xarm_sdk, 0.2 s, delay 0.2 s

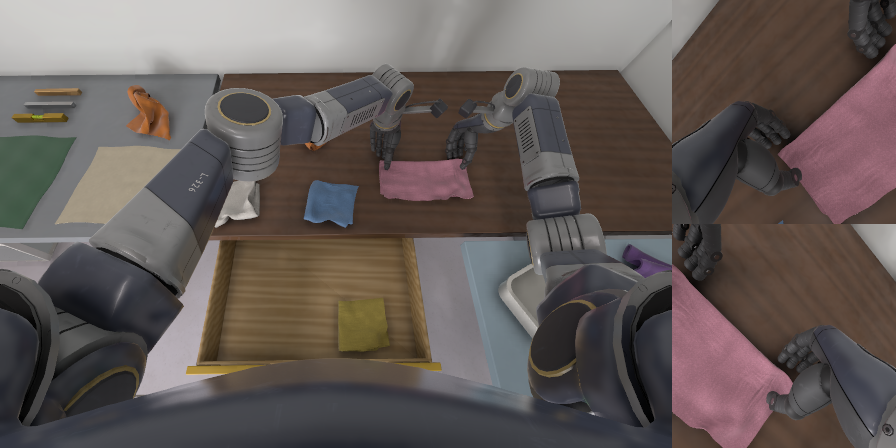R 586 -327 832, -36 0 -93, 91 22 -35, 42, tips 15 19 124, 21 75 125, 4 76 125, -12 76 122, -27 78 109. L 585 -140 833, -35 -1 -93, -92 19 35, 43, tips 15 -18 124, 21 -76 125, 4 -75 125, -12 -76 121, -28 -77 109. Base. Head 0 63. Camera 98 -2 1413, 45 0 -89, 0 -100 0
right.set_servo_cartesian([586.1, -327.5, 831.9, -159.5, -4.7, 102.0])
right.set_gripper_position(368)
right.move_thumb(15.1, 18.7, 124.1)
right.move_index(21.1, 75.0, 125.2)
right.move_middle(4.1, 75.6, 125.0)
right.move_ring(-12.4, 76.0, 121.7)
right.move_little(-27.5, 78.1, 109.0)
left.set_servo_cartesian([584.9, -140.1, 832.8, 159.7, -4.4, -100.3])
left.set_gripper_position(377)
left.move_thumb(15.0, -17.8, 124.4)
left.move_index(21.3, -75.5, 125.4)
left.move_middle(3.8, -75.2, 125.0)
left.move_ring(-12.4, -75.9, 121.3)
left.move_little(-27.7, -77.4, 109.0)
base.move(0.0, 0.0, 0.0)
head.move(0.1, 63.1)

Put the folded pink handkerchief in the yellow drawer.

right.set_servo_cartesian([586.1, -327.4, 831.9, -159.5, -4.7, 102.0])
right.set_gripper_position(367)
right.move_thumb(14.9, 18.2, 124.1)
right.move_index(20.5, 75.6, 125.2)
right.move_middle(4.1, 75.5, 125.1)
right.move_ring(-12.6, 76.1, 121.7)
right.move_little(-27.3, 77.7, 108.7)
left.set_servo_cartesian([584.9, -140.4, 832.8, 159.7, -4.4, -100.3])
left.set_gripper_position(378)
left.move_thumb(15.1, -17.9, 124.2)
left.move_index(21.1, -76.2, 125.0)
left.move_middle(3.6, -75.8, 124.8)
left.move_ring(-12.4, -75.4, 121.3)
left.move_little(-28.1, -77.2, 109.3)
head.move(0.0, 63.1)
